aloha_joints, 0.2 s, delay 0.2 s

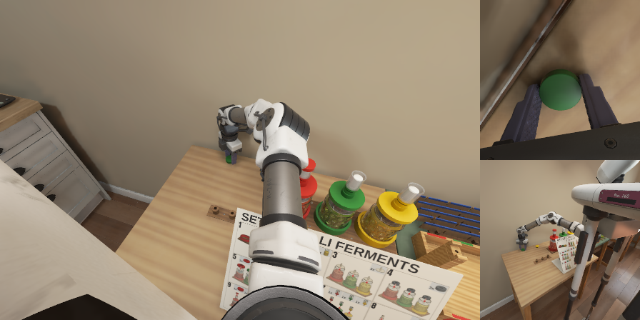R joints -20 101 -140 56 -47 58 -96, 764 401 14, 1 1 -100, -44 -90 -1, 42. Torso joints 678. Base. Camera 239 41 670, 59 35 -73, 51 -86 0
[-0.343, 1.770, -2.450, 0.980, -0.820, 1.018, -1.671, 0.38, 0.678, 0.000, 0.000, 0.000]

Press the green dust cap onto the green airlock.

[-0.227, 1.824, -2.322, 1.101, -0.938, 1.065, -1.619, 0.29, 0.677, 0.000, 0.000, 0.000]
